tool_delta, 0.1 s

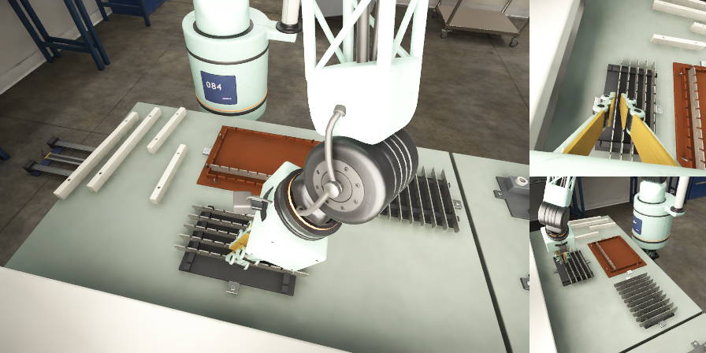R -38 510 202, -41 91 10, 21 -1 98, 13. Camera 581, 2 79 61, 100 -3 0

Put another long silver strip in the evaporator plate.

R499500502502500500500
